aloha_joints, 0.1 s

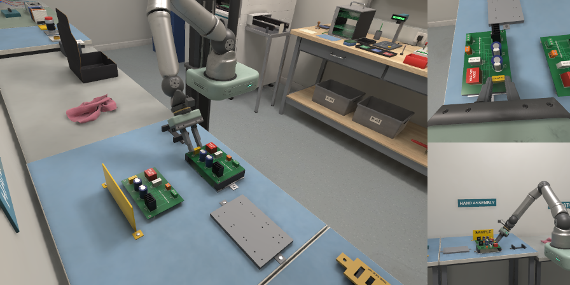R joints 97 50 43 116 35 9 76, 392 -402 915, 64 0 -77, -1 -100 0, 25. Torso joints 581. Base. Camera 989 -850 1485, -60 54 -59, 62 78 7
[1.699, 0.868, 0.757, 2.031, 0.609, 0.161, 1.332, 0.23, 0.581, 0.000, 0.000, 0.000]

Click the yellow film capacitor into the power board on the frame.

[1.698, 0.877, 0.756, 2.028, 0.607, 0.158, 1.328, 0.00, 0.581, 0.000, 0.000, 0.000]
